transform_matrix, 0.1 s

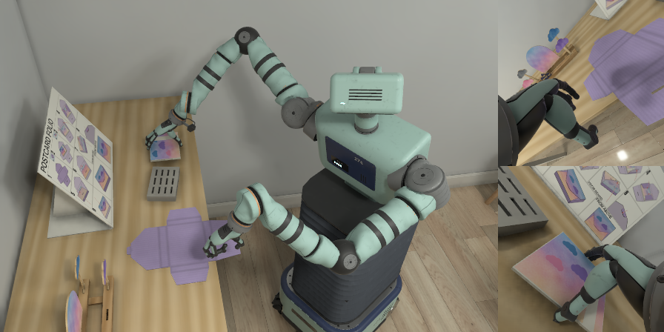R 418 -604 818, 2 -2 -100, 85 -53 3, 81, tips 13 -19 99, 18 96 101, 3 95 102. L 605 -46 900, -13 6 -99, -91 40 14, 39, tips 13 -4 97, 12 -75 97, 5 -36 63. Base. Camera 1108 555 1911, -52 -54 -67, -73 68 3
right matrix: 0.534 0.845 0.024 0.418 0.846 -0.533 -0.020 -0.604 -0.004 0.031 -1.000 0.818; gripper: 0.081; thumb: 0.013 -0.019 0.099; index: 0.018 0.096 0.101; middle: 0.003 0.095 0.102
left matrix: -0.405 -0.905 -0.130 0.605 -0.914 0.401 0.057 -0.046 0.001 0.142 -0.990 0.900; gripper: 0.039; thumb: 0.013 -0.004 0.097; index: 0.012 -0.075 0.097; middle: 0.005 -0.036 0.063
base: 0.000 0.000 0.000

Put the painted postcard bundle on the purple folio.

right matrix: 0.534 0.845 0.021 0.418 0.846 -0.534 -0.019 -0.603 -0.004 0.028 -1.000 0.831; thumb: 0.013 -0.013 0.101; index: 0.018 0.088 0.103; middle: 0.003 0.091 0.103
left matrix: -0.405 -0.905 -0.131 0.605 -0.914 0.401 0.057 -0.046 0.001 0.142 -0.990 0.900; thumb: 0.012 -0.004 0.096; middle: 0.005 -0.037 0.063
